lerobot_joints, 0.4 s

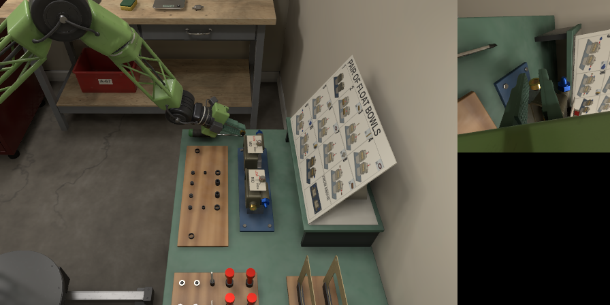R joints -7 51 102 31 -37 71, 1076 48 960, 85 -21 -48, 48 -5 88, 18. Torso joints 689. Base. Camera 764 -809 1866, 19 64 -75, 96 -28 1
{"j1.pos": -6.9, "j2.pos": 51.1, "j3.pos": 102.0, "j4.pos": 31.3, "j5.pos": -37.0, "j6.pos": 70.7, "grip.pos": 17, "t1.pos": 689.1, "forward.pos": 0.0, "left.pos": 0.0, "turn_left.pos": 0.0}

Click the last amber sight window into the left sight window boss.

{"j1.pos": -5.9, "j2.pos": 52.8, "j3.pos": 101.2, "j4.pos": 29.9, "j5.pos": -44.3, "j6.pos": 76.1, "grip.pos": 9, "t1.pos": 689.2, "forward.pos": 0.0, "left.pos": 0.0, "turn_left.pos": 0.0}
